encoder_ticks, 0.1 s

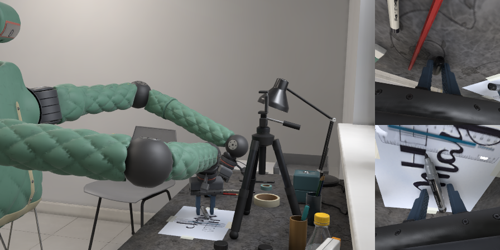R joints 84 -9 -100 82 89 -70 157, 606 420 15, -8 18 -98, -91 -41 0, 36. L joints 101 79 -121 99 106 -92 37, 578 619 18, -44 -17 -88, 35 -94 0, 18. Torso joints 573. Camera 983 -1078 554, -28 95 -15, 96 28 1
3003,1940,915,2977,3062,1254,3834,36,3203,2946,672,3171,3258,1000,2471,18,573

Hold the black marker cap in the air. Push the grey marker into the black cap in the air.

3003,1939,916,2976,3062,1253,3834,0,3203,2946,672,3171,3258,1000,2471,1,573
